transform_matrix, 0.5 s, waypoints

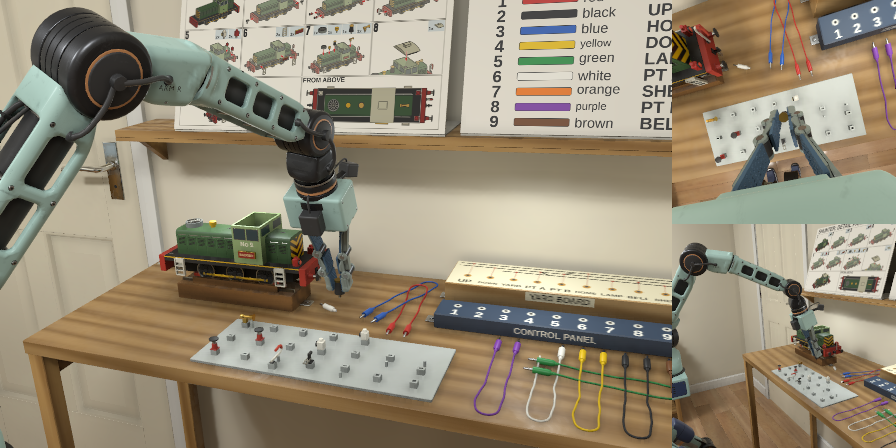R 590 -246 943, 34 0 -94, 0 -100 0, 14. Base. Camera -379 -660 1376, 88 37 -31, 38 -93 -5
matrix: 0.942 0.000 0.337 0.590 0.000 -1.000 0.000 -0.246 0.337 0.000 -0.942 0.943; gripper: 0.014
base: 0.000 0.000 0.000

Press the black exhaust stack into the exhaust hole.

matrix: 0.941 -0.001 0.339 0.672 -0.003 -1.000 0.008 -0.088 0.339 -0.008 -0.941 1.005; gripper: 0.000
